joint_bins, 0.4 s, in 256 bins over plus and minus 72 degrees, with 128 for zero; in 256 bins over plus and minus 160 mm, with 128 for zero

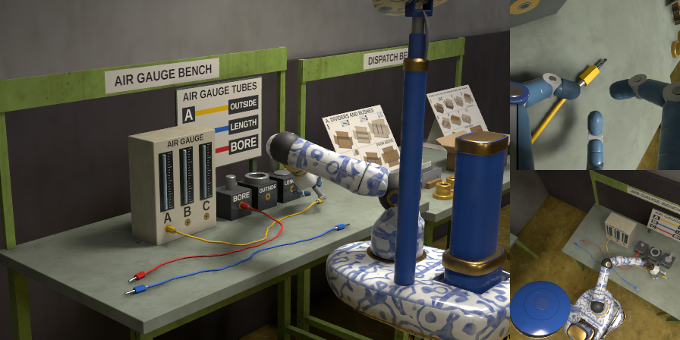R joints -23 73 -69 87 37 33 108, 595 -326 909, 10 -71 -69, -82 -46 35, 36, tips 0 -26 132, 22 13 132, -22 13 133. Torso joints 526. Base. Camera -986 1685 1671, 66 -71 -26, -73 -68 0

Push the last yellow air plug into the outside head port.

139 127 138 125 130 115 116 64 128 128 128 128 128 128 128 128 128 128 128 128 128
